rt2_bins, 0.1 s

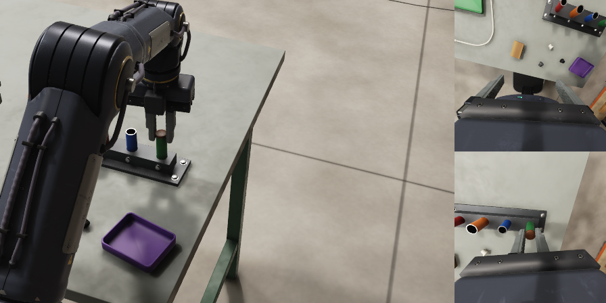R 609 -250 87, 0 0 -100, 0 -100 0, 20. L 445 12 253, 0 0 -100, 0 -100 0, 110. Camera -184 -447 776, 74 7 -67, 14 -99 5

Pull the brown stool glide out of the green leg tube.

0 128 128 130 128 128 114 255 128 128 128 128 128 128 0
